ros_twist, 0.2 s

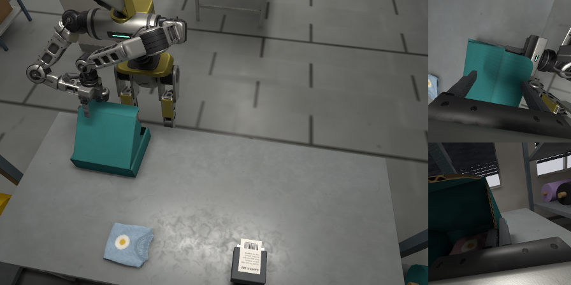R 413 -149 124, 99 -5 12, -5 -100 1, 2. L 381 -81 224, 22 -15 -96, -97 3 -23, 95. Base. Camera 1108 530 1207, -53 -7 -84, -14 99 0

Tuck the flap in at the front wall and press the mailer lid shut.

right_twist: {linear: {x: 0.000, y: 0.000, z: 0.000}, angular: {x: 0.00, y: 0.00, z: 0.00}}
right_gripper: {position: 0.000}
left_twist: {linear: {x: 0.003, y: 0.000, z: -0.018}, angular: {x: 0.00, y: 0.00, z: 0.00}}
left_gripper: {position: 0.095}
cmd_vel: {linear: {x: 0.000, y: 0.000}, angular: {z: 0.00}}
